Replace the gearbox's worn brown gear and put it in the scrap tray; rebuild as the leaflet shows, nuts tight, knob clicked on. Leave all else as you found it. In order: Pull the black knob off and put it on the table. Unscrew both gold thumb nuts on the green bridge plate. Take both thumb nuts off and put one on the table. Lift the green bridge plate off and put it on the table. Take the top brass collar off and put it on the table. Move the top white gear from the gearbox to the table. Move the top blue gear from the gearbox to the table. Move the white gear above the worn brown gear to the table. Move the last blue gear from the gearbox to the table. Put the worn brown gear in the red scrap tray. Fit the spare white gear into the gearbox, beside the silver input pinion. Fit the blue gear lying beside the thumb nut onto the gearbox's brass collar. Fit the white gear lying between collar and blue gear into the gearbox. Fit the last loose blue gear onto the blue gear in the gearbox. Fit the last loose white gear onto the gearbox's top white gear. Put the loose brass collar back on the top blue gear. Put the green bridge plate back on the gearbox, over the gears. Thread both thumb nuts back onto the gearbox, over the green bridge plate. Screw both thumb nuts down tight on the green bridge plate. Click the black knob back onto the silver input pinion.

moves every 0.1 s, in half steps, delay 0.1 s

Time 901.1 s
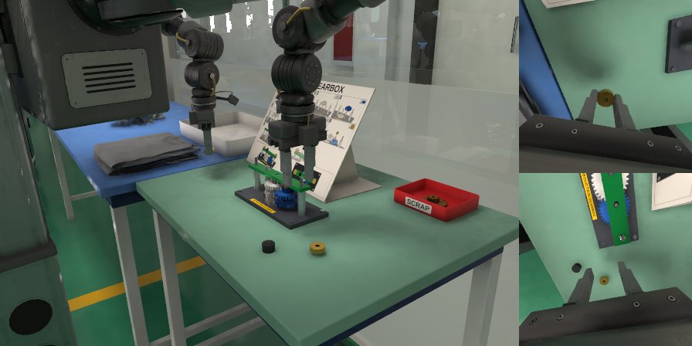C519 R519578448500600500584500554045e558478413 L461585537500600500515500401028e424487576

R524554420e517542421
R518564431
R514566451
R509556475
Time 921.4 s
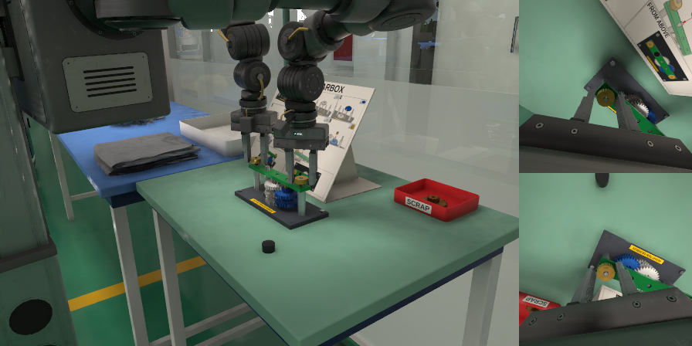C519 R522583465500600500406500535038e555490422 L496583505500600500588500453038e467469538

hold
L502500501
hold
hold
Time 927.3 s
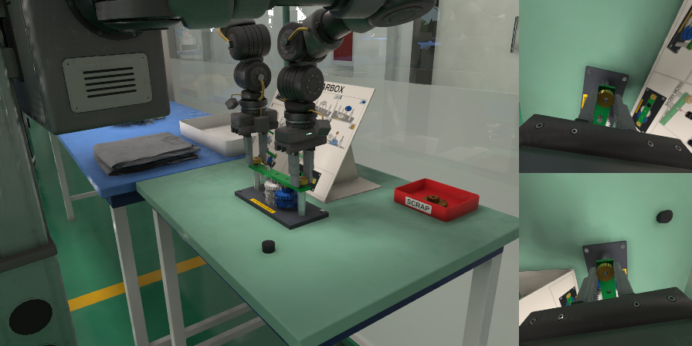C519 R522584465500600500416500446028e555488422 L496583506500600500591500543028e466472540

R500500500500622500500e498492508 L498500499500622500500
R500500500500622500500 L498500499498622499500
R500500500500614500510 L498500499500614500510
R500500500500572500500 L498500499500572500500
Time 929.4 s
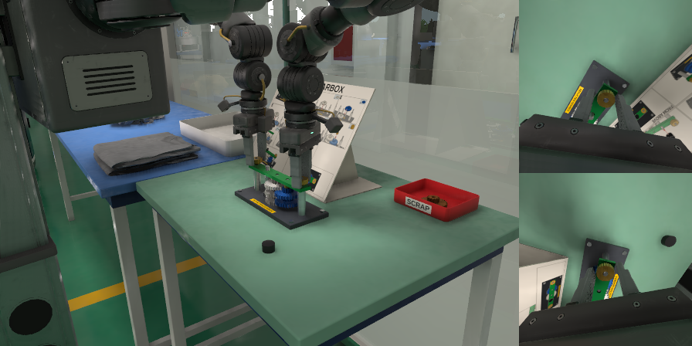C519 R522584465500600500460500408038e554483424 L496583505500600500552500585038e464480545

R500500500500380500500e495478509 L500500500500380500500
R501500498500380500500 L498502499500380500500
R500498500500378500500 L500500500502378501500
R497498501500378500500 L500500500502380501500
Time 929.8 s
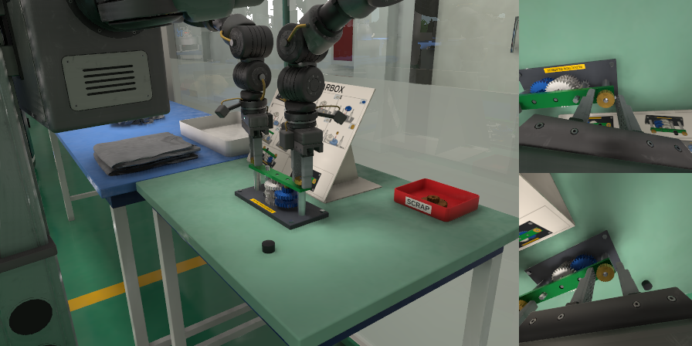C519 R522584465500600500546500411038e553479426 L496583505500600499466501594038e462485547

R498500499500380500500e492480511 L501500498500380500500e496520503
R500500500500378500500 L498500499500378500500e503500499
R500500500500378500500e501502498 L500500500500378500500e501496498
R500500500499380502500 L500498500500380500500e500500500
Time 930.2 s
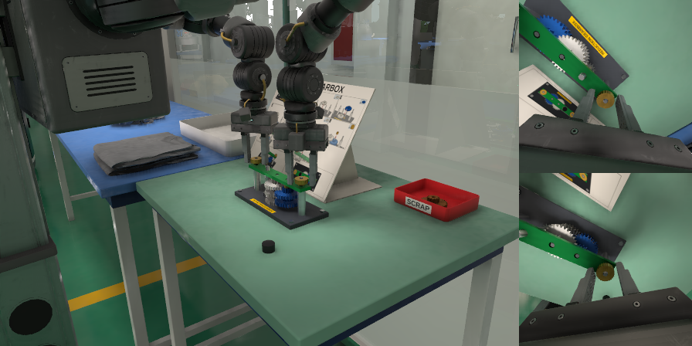C519 R522584465500600499598500480038e551476429 L496583505500600500405500533038e461489548

R501500498499380502500 L500500500500380500500e500496500
R500498500502378501500e503502495 L500500500500378500500
R498500499502378501500 L498500499500378500500e500504500
R500500500500378500500 L498500499500378500500e500502500
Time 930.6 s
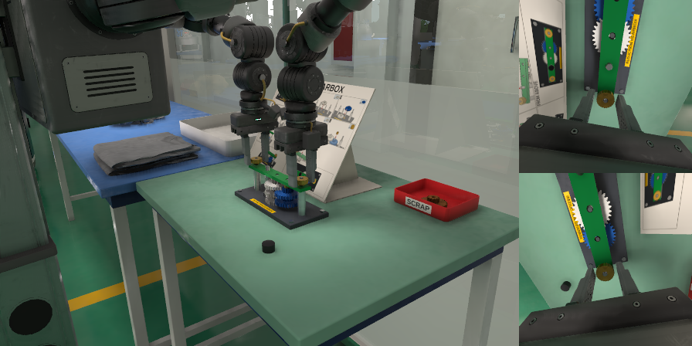C519 R522584465500600500577501563038e552476428 L496583505500600500415500448038e461489548

R500500500500378500500e498500504 L500500500500378500500e502504501
R500500500500388500462e504514493 L500500500500388500461e500494496
R500500500500428500500 L500500500500428500500
R500500500500474500500 L501498498500474500500
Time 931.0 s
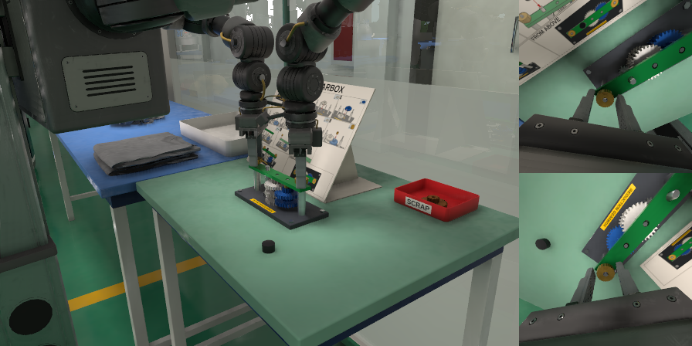C519 R521584465500600500501500600038e552477428 L496583505500600500486500401038e461489548

hold
R500500500
hold
hold
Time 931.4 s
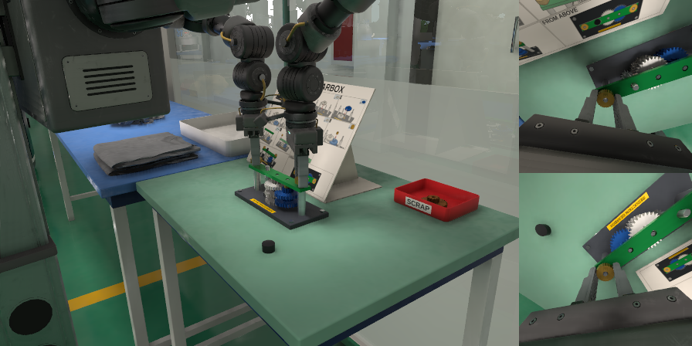C519 R522584465500600500489500599028e552477428 L496583506500600500498500400028e462488548

R500500500500550500500 L499500497499550502500
R500500500500600500500 L499500497499600502500e508476493
R500500500500620500500 L499500497500620500500
R500500500500620500500 L499500497498622499500
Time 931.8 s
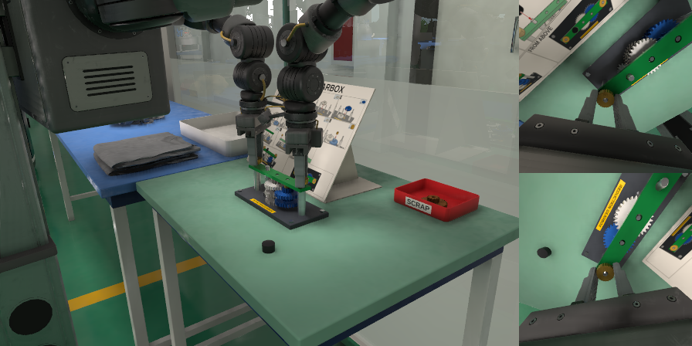C519 R522584465500600500535501594028e552478427 L496583506500600500453500412028e462486547

R500500500500620500500 L499500497499622502500e507474490
R500500500500622500500 L499500497500622500500
R500500500500622500500e503512495 L499500497500622500500
R500500500500622500500 L499500497500622500500
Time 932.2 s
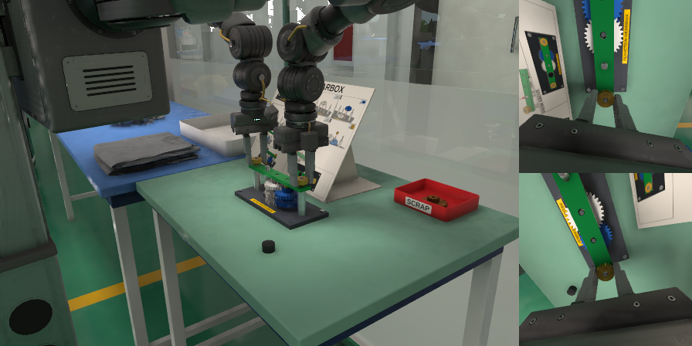C519 R522584465500600500595501532028e554483425 L496583506500600500402500480028e463481545

R500500500500622500500 L499500497500622500500e508470484
R500500500500620500500 L499500497500622500500
R500500500500622500500 L499500497500624500500
R500500500498622499500e500512500 L499500497500622500500
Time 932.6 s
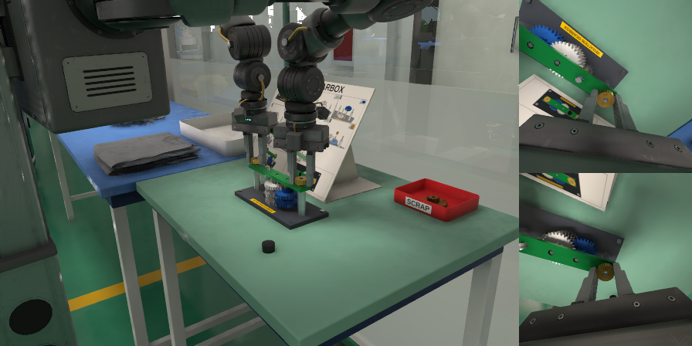C519 R522584465500600500584500447028e554486423 L496583506500600500423500564028e465475542

R500500500498622499500 L498500499500622500500e505490491
R500500500500622500500 L498500499500622500500
R500500500500622500500e500506500 L498500499500622500500e500502500
R500500500500620500500e498490508 L498500499500620500500
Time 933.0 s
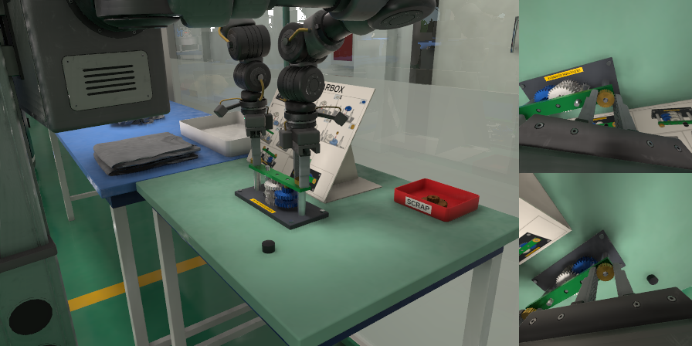C519 R522584465499600500510500401028e555489422 L496583506500600500503500600028e466472540

R500500500498620499500 L498500499500620500500e499504502
R500500500498620499500 L498500499500620500500
R500500500500620500500e502506501 L498500499500620500500e501508503
R500500500500622500500e500494500 L498500499500620500500
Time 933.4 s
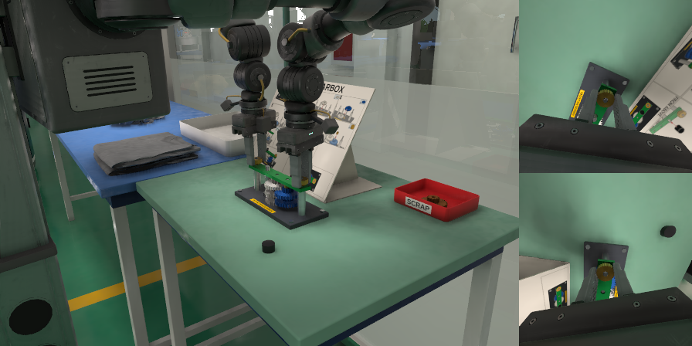C519 R522584465500600499430499429028e555489422 L496584505500600500579500561028e466472540

R500500500500622500500 L498500499500622500500e498506504
R500500500500620500500e500506500 L498500499500622500500
R500500500500622500500 L498500499500622500500
R500500500500612500510 L498500499500612500510
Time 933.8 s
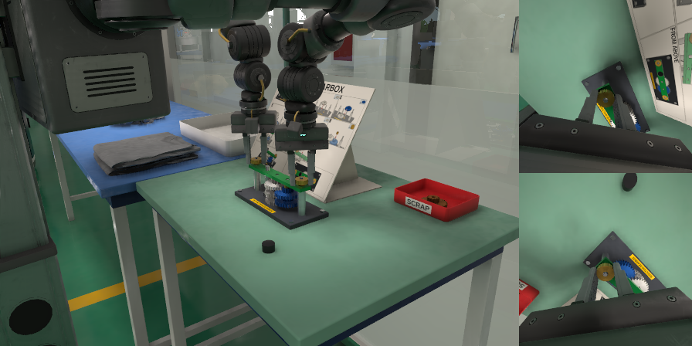C519 R522584465500600499401500510028e555489422 L496584505500600500597500476028e466472540

R500500500500572500500 L498500499500572500500
R500500500500528500500
hold
hold
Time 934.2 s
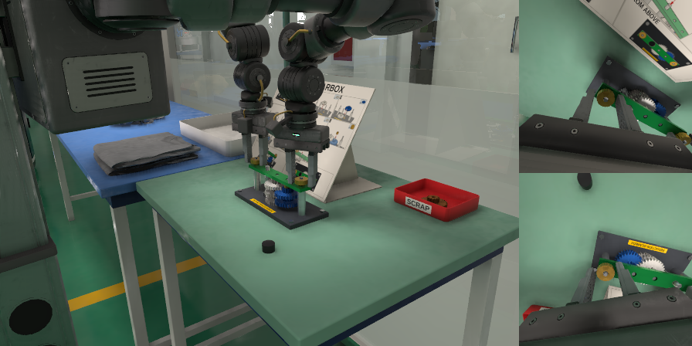C519 R522584465499600500415500552038e555492421 L496584505500600500578500438038e467469538

L502500501500500500500
hold
hold
hold
hold
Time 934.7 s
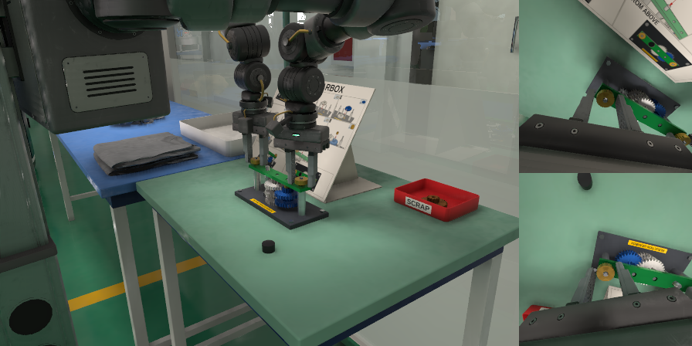C519 R522584465499600500414500552038e555492421 L496584505500600500578500438038e467469538

hold
R498500499
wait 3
R500500500500450500500 L500500500500450500500
R500500500500400500500e497482510 L500500500500400500500
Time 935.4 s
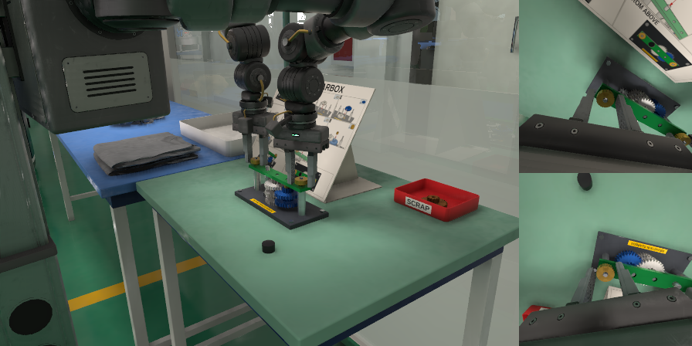C519 R521584465499600500414500552038e555492421 L496584505500600500578500438038e467469538

R499498502500380500500 L498500499500380500500
R499498502500380500500 L497498501500380500500
R500500500500380500500 L500500500500380500500
R499500497500380500500e496484507 L500500500500380500500
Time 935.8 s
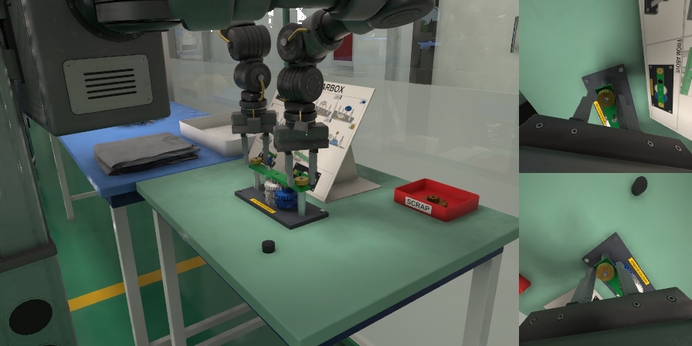C519 R521584466500600499403500475038e555489423 L496584505500600500599500513038e465475542

R501500498500378500500 L500500500500378500500
R500500500502378501500 L500500500500378500500
R499500502500378500500e494482508 L500502500502378501500e497522510
R499498502500380500500 L500500500502380501500
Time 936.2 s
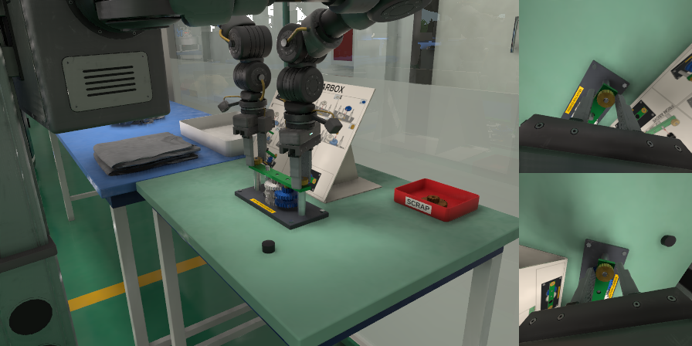C519 R521584465500600500459500409038e554486424 L496584505500600499552501585038e463481545

R500498500500378500500 L501498498500380500500
R501500498500378500500e497482505 L498500499500378500500
R500500500500380500500 L500500500500380500500
R500500500500380500500 L500500500500378500500e495520506
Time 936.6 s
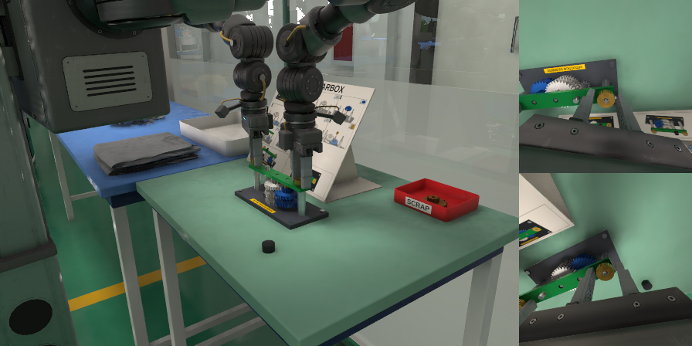C519 R521584465500600500546500411038e553482426 L496583505500600500467500594038e462486547

R498500499499378502500 L500500500500378500500
R498500499499378502500e493480510 L498500499502380501500e500504496
R500500500502378501500 L500500500502378501500e501502498
R500498500502380501500 L500500500500380500500e504494497
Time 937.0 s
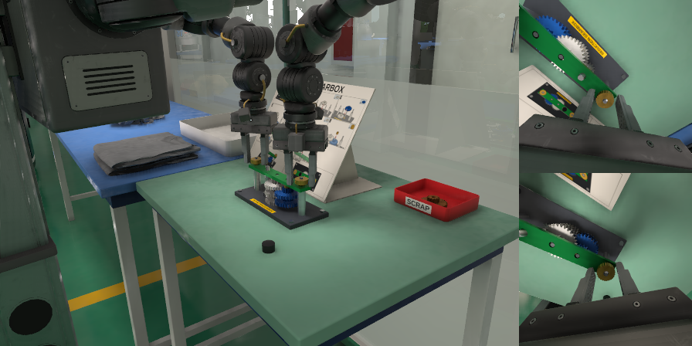C519 R521584465500600499598500480038e552478428 L496584505500600500406500533038e461489548

R500498500500380500500e501500498 L500500500500378500500e498494499
R500498500500378500500 L500498500500378500500
R500502500500380500500 L501500498500380500500e501498498
R500500500500378500500e500504500 L500500500500378500500
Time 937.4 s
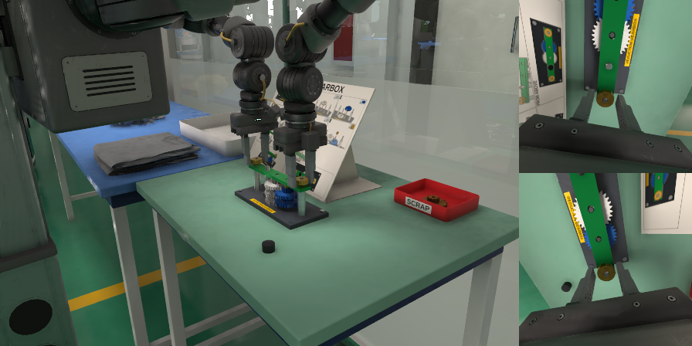C519 R521584465500600500578500563038e552477428 L496583505500600500415500448038e461490548

R500500500500380500500 L500500500500380500500e500500500
R499500497499386502462 L498502499500386500462e500498500
R500498500500428500500 L500498500500428500500
R500500500500472500500
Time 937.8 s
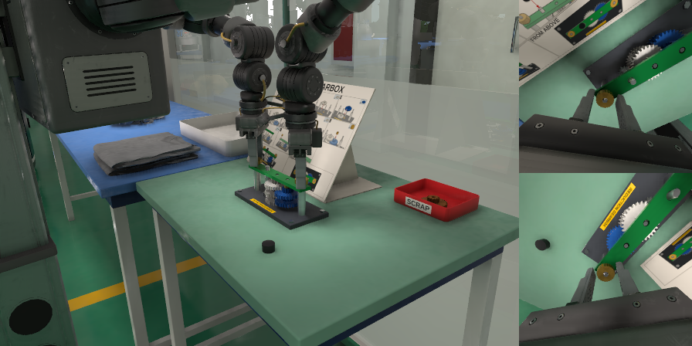C519 R521584465500600500502500600038e551476429 L496584505500600500485500401036e461489548

hold
hold
hold
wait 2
R500498500500550500500 L498498499500550500500e504488497
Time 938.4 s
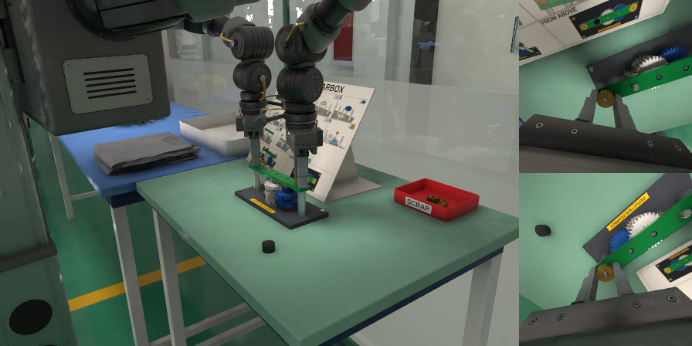C519 R521584465500600500489500599028e551476429 L496584506500600500497500400028e461489548

R500498500500600500500 L498498499500598500500
R500498500500620500500 L499498497500620500500e507472495
R500498500500620500500 L499498497500620500500
R501498498500622500500 L499498497500622500500e508468489
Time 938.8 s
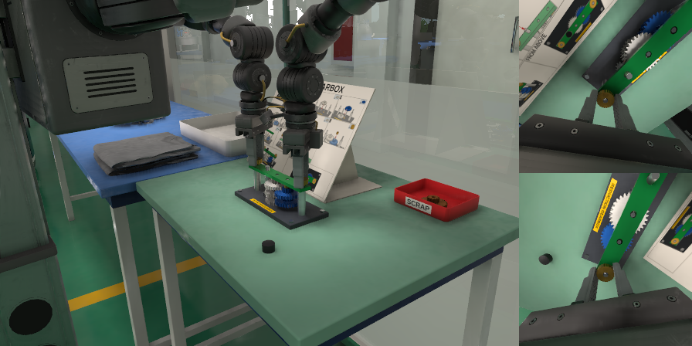C519 R521584465500600500545500589028e552478427 L496584506500600500444500417028e462486547

R499498497500622500500 L499498497500622500500
R499498497500622500500 L499498497500622500500
R499498497498622499500 L498498499500622500500
R499498497498620499500 L498498499500622500500e508472484
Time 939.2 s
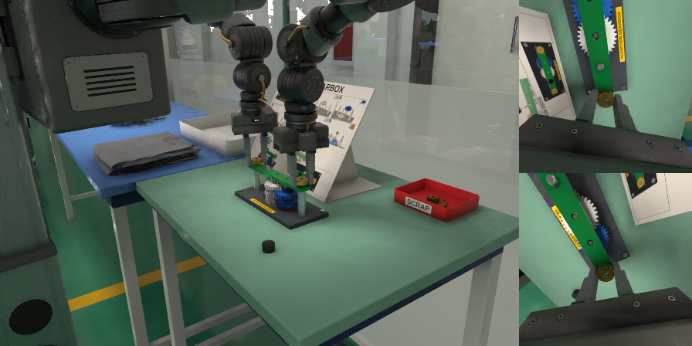C519 R522584466500600500598500521028e554482425 L496584506500600500400500492028e464480545

R499498497500622500500 L498498499500622500500
R498498499500622500500e504514497 L498498499500620500500
R496498498500622500500 L498498499500622500500
R496498498500620500500 L498498499500622500500e505490491
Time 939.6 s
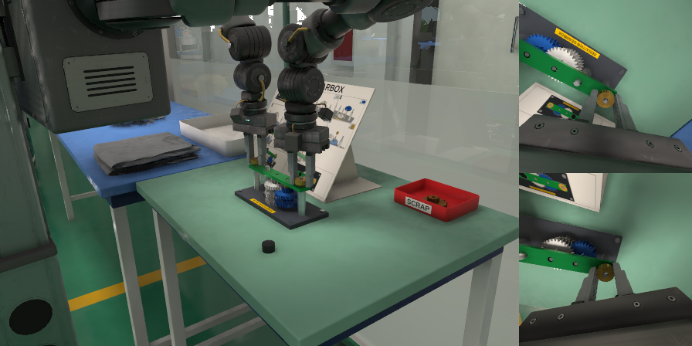C519 R522584466500600500577500437028e554486423 L496584506500600500431500573028e465475542

R496498498498620499500 L498498499500620500500
R496498498498620499500 L498498499500620500500e501502498
R496500498500620500500e500504500 L498498499501620498500
R496500498500622500500e497488505 L498498499501622498500e499504502
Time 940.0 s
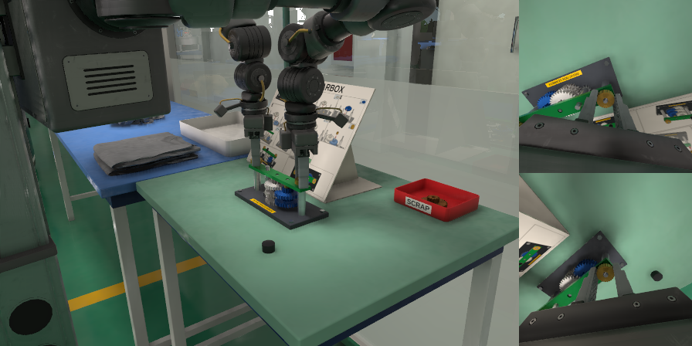C519 R522584465500600500500500400028e555490422 L496584506500600500513500599028e466473540

R496500500500622500500 L498498499500622500500
R497500501500620500500 L498498499500620500500e500500500
R497500501500620500500e500504500 L498498499500622500500
R497500501500620500500e497488505 L498498499500620500500e499502502
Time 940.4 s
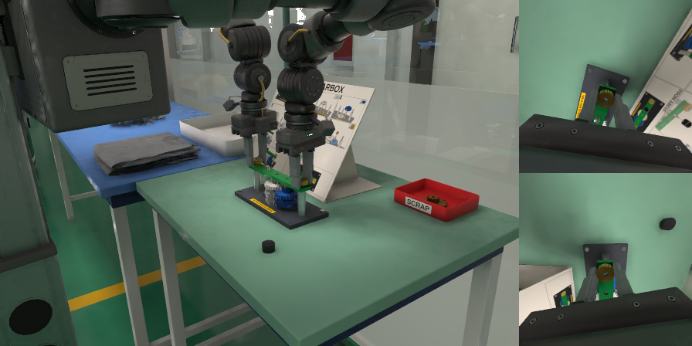C519 R522584465500600500422500438028e555490422 L496584505500600500586500551028e466473540

R497500501500622500500 L498498499500622500500
R497500501500622500500e501508498 L498498499500622500500
R497500501500614500510 L498498499500614500510
R497500501500574500500 L498498499500572500500
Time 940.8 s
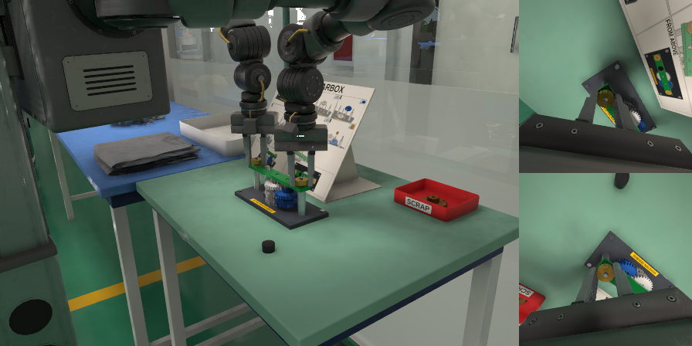C519 R522584465500600499402500521028e555490422 L496584505500600500594500466028e467471539

L498498499500528500500
hold
R499498502500500500500 L500500500
R500498500
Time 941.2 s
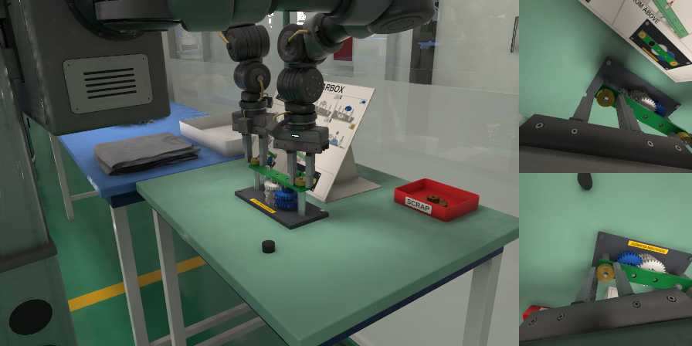C519 R521585465500600499414500551035e555491422 L496584505500600500578500437038e467469537

hold
hold
hold
R500500500500450500500 L500500500500450500500
R500500500500400500500e497484505 L499500502500400500500
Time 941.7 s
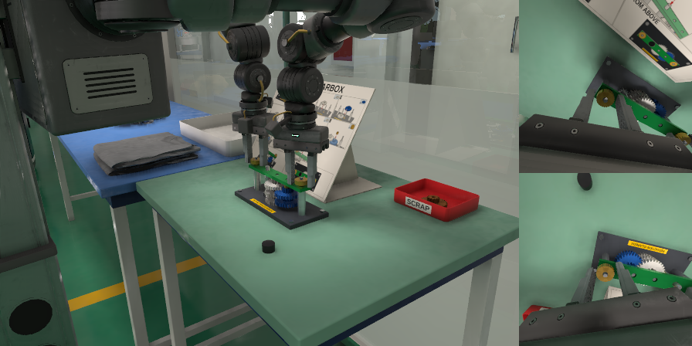C519 R521584465500600499414500552038e555491422 L496584505500600500578500438038e467469537

R500500500500380500500 L499500502500380500500
R499500502500380500500 L500500500500380500500
R498502499500378500500e498486508 L500502500500378500500
R500498500502378501500 L500498500500378500500
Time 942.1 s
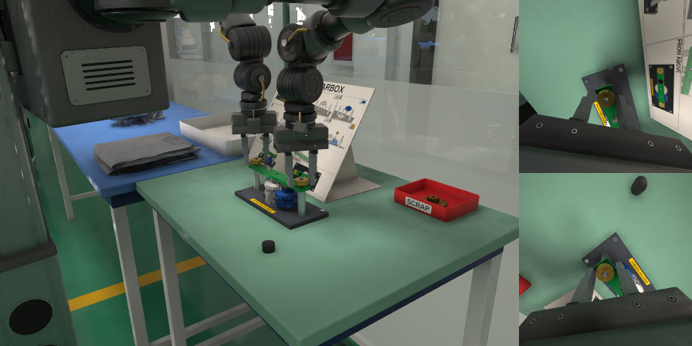C519 R521585465500600499403500475038e554488423 L496584505500600500599500512038e466474541

R501498498500380500500 L498500499500380500500
R500498500500380500500e494478511 L501498498500380500500
R498502499500378500500 L500500500500380500500
R500500500500376500500 L500500500502378501500
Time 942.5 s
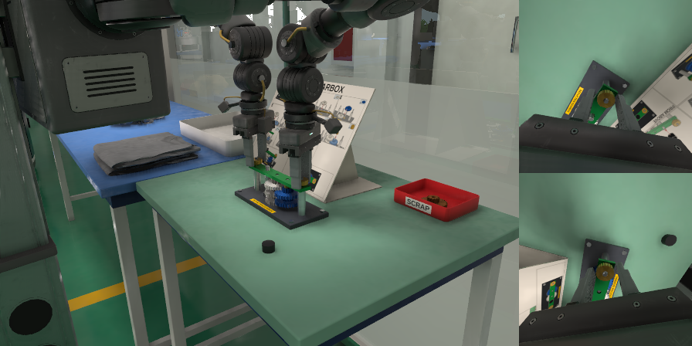C519 R521584465500600500458500409038e554484424 L496584505500600499553501585038e463481545

R500500500500380500500 L500502500502378501500e498524508
R500498500500380500500 L500500500500378500500
R500498500500380500500e495478509 L498500499500380500500
R500500500500380500500 L498500499500380500500
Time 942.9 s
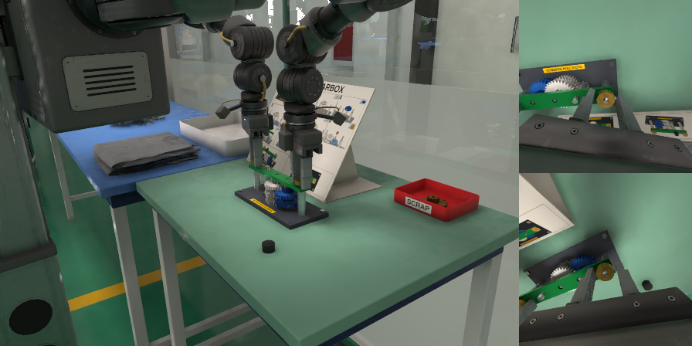C519 R521584465500600500546500411038e553481426 L496584505500600500466500594038e462486547

R500500500500380500500 L500500500500380500500e499518502
R500500500500378500500 L500500500502378501500e501500498
R500498500499378502500 L500500500502380501500
R499500497499378502500e501502498 L501500498500380500500e501496498
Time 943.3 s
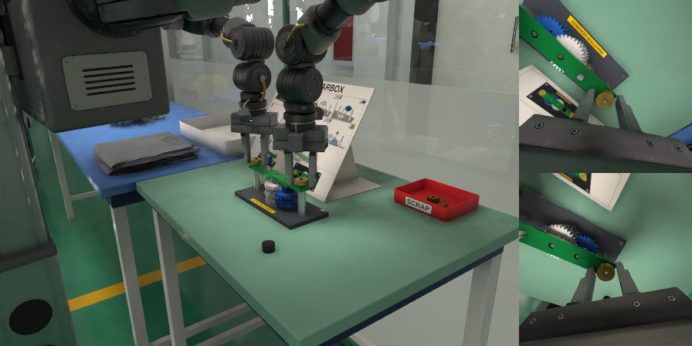C519 R521584465500600500598500479038e552477428 L496584505500600500406500533038e461489548

R500500500502380501500 L500500500500380500500e501496498
R500500500502380501500 L500498500500378500500e500500500
R499500502500380500500e501504498 L500500500500378500500e498494499
R500500500500378500500 L497500501500378500500
